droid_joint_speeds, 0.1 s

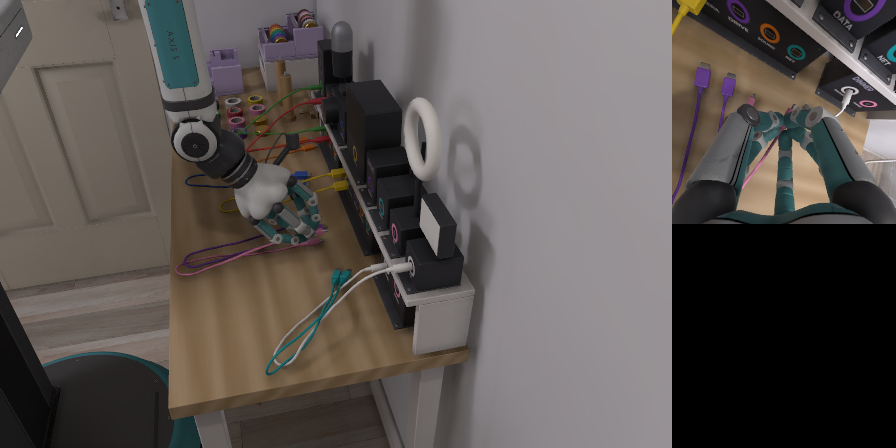R joints 14 59 119 -8 -36 109, 582 -104 76, 61 -7 -79, -34 -92 -19, 10, tips 0 -13 144, 11 -4 144, 7 10 144, -6 12 145, -12 -5 145. Torso joints 820. Base. Camera 469 -896 682, 16 78 -60, 97 -22 -2

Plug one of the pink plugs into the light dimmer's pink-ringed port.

[0.18, -0.13, 0.06, 0.42, -0.06, -0.09, 1.00, 0.000, 0.000, 0.000, 0.000, 0.000, 0.000, 0.000, 0.000, 0.000, 0.000, 0.000, 0.000, 0.000, 0.000, 0.000, 0.000, 0.000, 0.000, 0.00]
